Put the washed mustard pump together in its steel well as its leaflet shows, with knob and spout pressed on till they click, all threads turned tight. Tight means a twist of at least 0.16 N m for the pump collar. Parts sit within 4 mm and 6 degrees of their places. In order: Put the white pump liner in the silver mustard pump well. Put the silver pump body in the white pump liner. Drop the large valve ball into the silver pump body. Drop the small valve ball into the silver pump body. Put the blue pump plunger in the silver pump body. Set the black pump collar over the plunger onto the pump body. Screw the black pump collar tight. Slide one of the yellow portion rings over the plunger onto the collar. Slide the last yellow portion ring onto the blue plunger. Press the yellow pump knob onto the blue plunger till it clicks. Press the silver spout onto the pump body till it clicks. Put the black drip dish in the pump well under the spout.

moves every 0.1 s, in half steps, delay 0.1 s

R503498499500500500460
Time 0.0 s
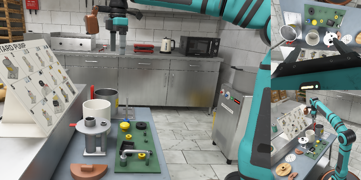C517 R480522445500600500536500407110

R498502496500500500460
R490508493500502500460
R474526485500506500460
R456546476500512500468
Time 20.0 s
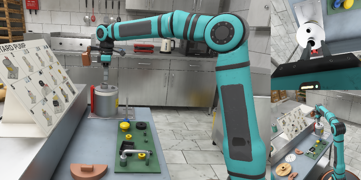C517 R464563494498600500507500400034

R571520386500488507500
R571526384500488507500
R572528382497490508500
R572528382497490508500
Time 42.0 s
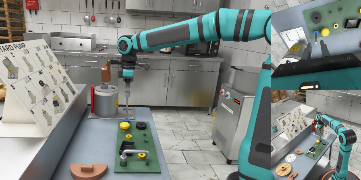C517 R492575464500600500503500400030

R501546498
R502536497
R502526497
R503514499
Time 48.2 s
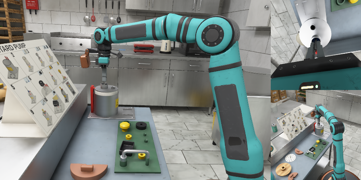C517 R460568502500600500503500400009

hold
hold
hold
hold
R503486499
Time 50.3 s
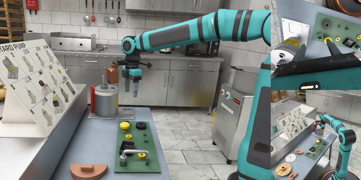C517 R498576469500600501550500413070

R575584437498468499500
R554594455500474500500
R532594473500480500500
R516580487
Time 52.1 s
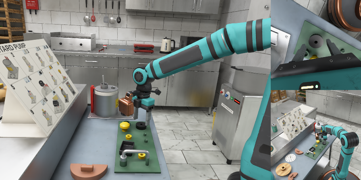C517 R510607459500600500566500425070

R501526498
R501516498
hold
R503500499
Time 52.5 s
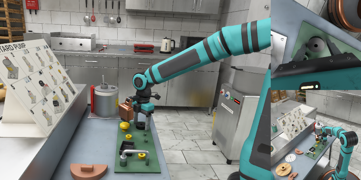C517 R510613459500600500566500425070

hold
hold
R501498498500500500479
hold
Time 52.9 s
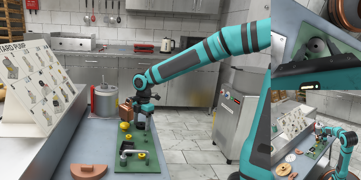C517 R510613459500600500566500425070

hold
hold
R503490499
R503480499500500500495
R502456501500498500500
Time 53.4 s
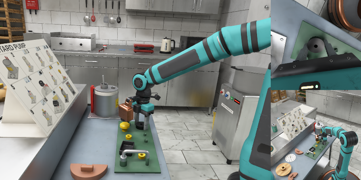C517 R510612459500600500566500425053

R499428502500496500500
R494404506500486500500
R488388511500474500500
R477384521500462500500
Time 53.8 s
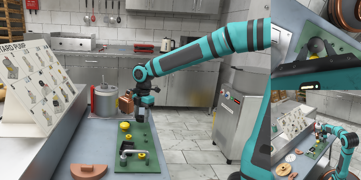C517 R510601460500600500569500428053

R464384529500456500500
R453392538500452500500
R443400546500452500500
R436412553500452500500
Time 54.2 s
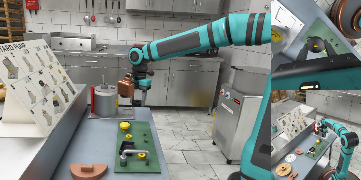C517 R503583465500600500585500447053

R427422559500452500500
R422430563500452500500
R417434567500452500500
R417436567500452500500
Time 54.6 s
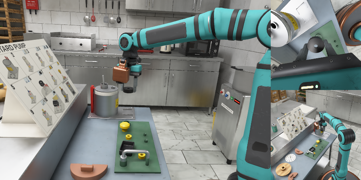C517 R491570474500600500596500472053

R417436567500452500500
R417436567500450500500
R417436567500450500500
R417438567502452501500
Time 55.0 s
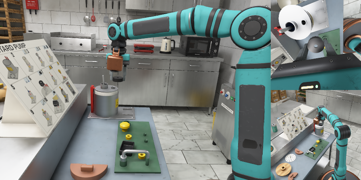C517 R477560485500600500600500500053

R418438568502452501500
R422444566502454501500
R430456559500460500500
R446478545500470500500
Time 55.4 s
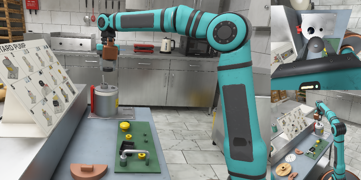C517 R463551496500600500596500526053

R469502525500482500500
R488514511
R499512502
hold
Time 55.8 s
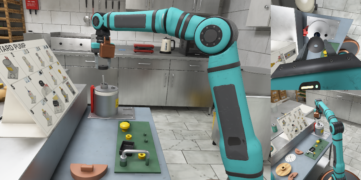C517 R458551501500600500593500537053

hold
hold
hold
R503506499
R503518499
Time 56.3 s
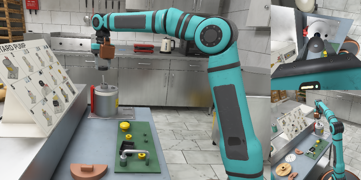C517 R458551501500600500593500537053

R503536499
R504548498
R504548498
R504540498
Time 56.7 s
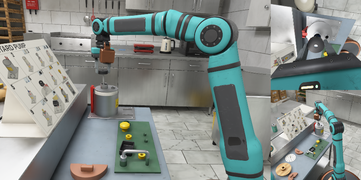C517 R458558501500600500593500536053

R506534499
R506534502
R511540502
R512544503
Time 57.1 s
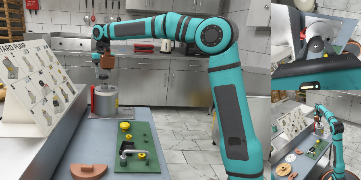C517 R458564501500600500593500536053

R511540502
R507534500
R503524499
R503518499
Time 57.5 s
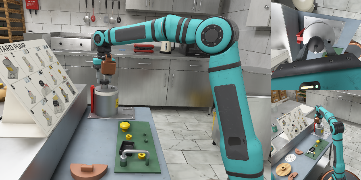C517 R459571502500600500593500536053

hold
hold
hold
R503502499502500501490
R500502500502506501500
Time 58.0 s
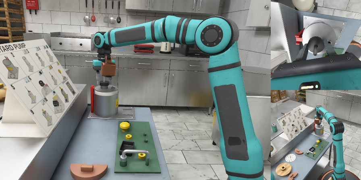C517 R459573502500600500593500537053

R500502500500544500500
R500502500500586500500
R502502501500618500500
R502502501502632501500
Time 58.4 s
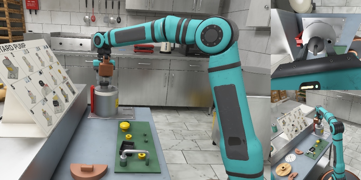C517 R459573502500600500598500518053

R502502501502638501500
R502502501502640501500
R502502501502640501500
R502502501502640501500
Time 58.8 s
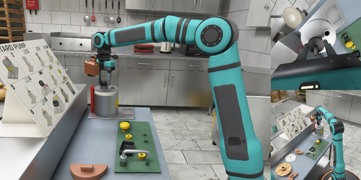C517 R459573502500600500584500446053

R502502501502640501500
R502502501502642501500
R502502501502642501500
R502502501502640501500
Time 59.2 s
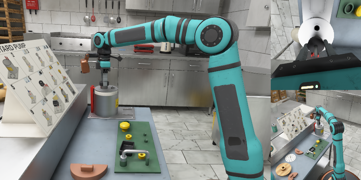C517 R459573502500600500521500402053

R502502501502640501500
R502502501500640500500
R502502501500640500500
R502502501500640500500
